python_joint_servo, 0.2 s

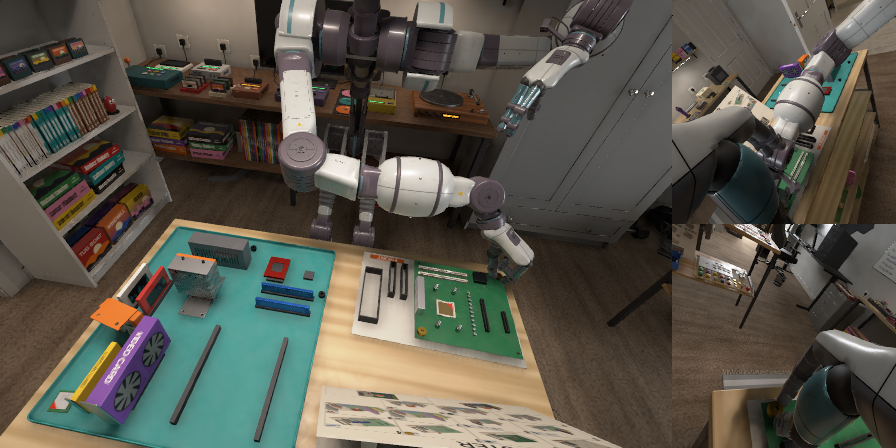R joints 89 -10 -91 83 39 -60 46, 547 467 43, 2 4 -100, 58 81 5, 0, tips 18 45 152, 25 73 155, 9 56 79. L joints 121 119 -70 139 119 -74 -17, 331 429 386, 0 0 -100, -77 64 0, 119, tips 21 12 152, 34 -127 155, 9 -129 155. Torso joints 477. Base. Camera 1156 66 694, -74 -7 -67, -15 99 7
right.servo_j([1.558, -0.177, -1.593, 1.447, 0.677, -1.047, 0.811])
right.gripper.move(0.000)
right.move_thumb(0.018, 0.045, 0.152)
right.move_index(0.025, 0.073, 0.155)
right.move_middle(0.009, 0.056, 0.079)
left.servo_j([2.109, 2.069, -1.229, 2.422, 2.073, -1.293, -0.294])
left.gripper.move(0.119)
left.move_thumb(0.021, 0.012, 0.152)
left.move_index(0.034, -0.127, 0.155)
left.move_middle(0.009, -0.129, 0.155)
torso.move(0.477)
base.move(0.000, 0.000, 0.000)

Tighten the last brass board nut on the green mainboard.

right.servo_j([1.547, -0.195, -1.595, 1.452, 0.609, -1.115, 0.925])
right.move_thumb(0.025, 0.058, 0.148)
right.move_index(0.026, 0.060, 0.149)
left.servo_j([2.109, 2.071, -1.231, 2.421, 2.073, -1.292, -0.296])
left.move_thumb(0.022, 0.012, 0.153)
left.move_index(0.034, -0.128, 0.155)
